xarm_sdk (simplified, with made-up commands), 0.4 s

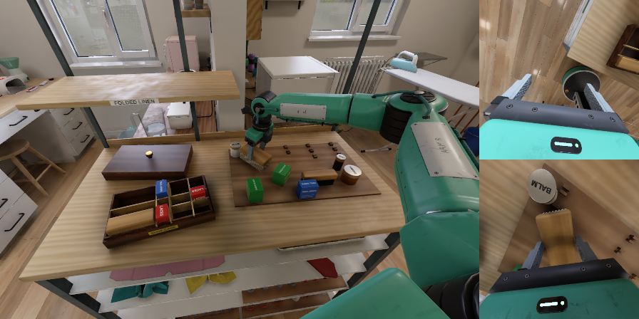R 688 -335 64, 9 5 -99, 44 -90 -1, 66. L 513 438 267, 0 0 -100, 0 -100 0, 110. Base. Head -23 39. Camera 134 -32 541, 71 -30 -63, -38 -92 0
right.set_servo_cartesian([688.0, -334.9, 64.3, -179.6, -5.8, 26.0])
right.set_gripper_position(511)
left.set_servo_cartesian([512.7, 438.4, 267.5, 179.9, 0.1, 0.0])
left.set_gripper_position(850)
base.move(0.0, 0.0, 0.0)
head.move(-22.6, 39.1)

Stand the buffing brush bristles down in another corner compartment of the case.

right.set_servo_cartesian([685.5, -336.3, 74.8, -179.6, -5.4, 26.0])
right.set_gripper_position(383)
left.set_servo_cartesian([512.7, 438.2, 267.7, 179.9, 0.1, 0.0])
